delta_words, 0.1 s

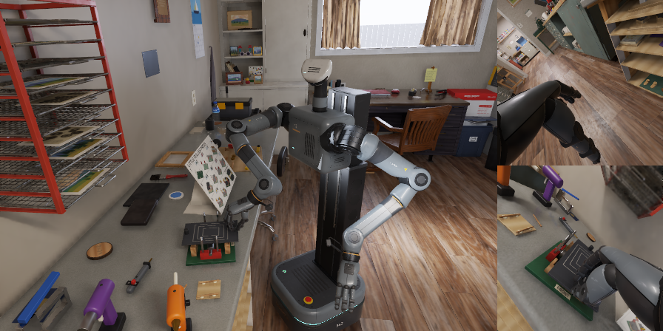R -82 732 1036, -19 98 4, -97 -18 -14, 7, tips 17 33 123, 24 56 124, 6 58 125, -13 52 121. L 317 935 867, 0 100 1, 33 0 94, 96, tips 17 13 122, 29 -106 123, 6 -107 125, -18 -107 121. Base. Camera 1568, -2 41 91, 100 4 0

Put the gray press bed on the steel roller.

R down 1 ccw 1 close 7t502524491i499484493m500481488r500500500 L right 0 B500500500
